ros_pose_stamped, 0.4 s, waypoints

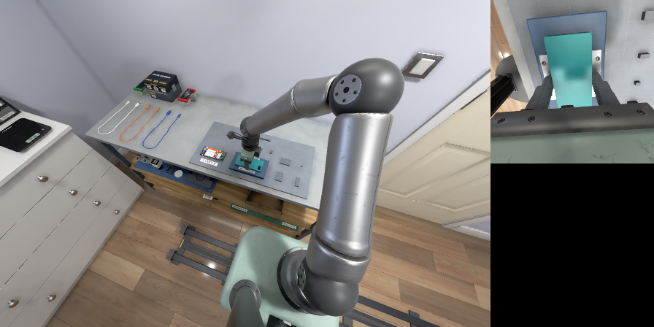R 403 301 49, 0 0 -100, 100 1 0, 58. Base. Camera -3 173 707, 50 18 -85, 34 -94 0
pose: {position: {x: 0.4028, y: 0.3013, z: 0.0494}, orientation: {x: -0.703, y: -0.712, z: 0.000, w: 0.002}}
gripper: {position: 0.0578}
base: {forward: 0.0000, left: 0.0000, turn_left: 0.000}

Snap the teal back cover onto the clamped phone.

pose: {position: {x: 0.4028, y: 0.3013, z: 0.0458}, orientation: {x: -0.702, y: -0.712, z: 0.001, w: 0.000}}
gripper: {position: 0.0478}
base: {forward: 0.0000, left: -0.0002, turn_left: 0.000}
